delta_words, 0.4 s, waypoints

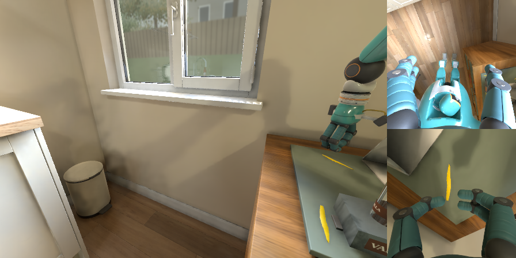R 453 235 437, 5 100 3, -92 6 -39, 21, tips 0 -20 130, 12 18 130, -12 18 131. L -222 -135 154, 0 100 0, 70 0 72, 126, tips 0 75 145, 12 -74 147, -12 -74 147. Base. Head -46 21. Camera 293, 0 36 93, 100 0 0

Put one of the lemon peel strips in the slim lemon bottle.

R right 10 near 10 cw 4 tipleft 2 close 1t500500500i500500500m500500500 L left 1 near 1 tipaway 0 B500500500 E501500
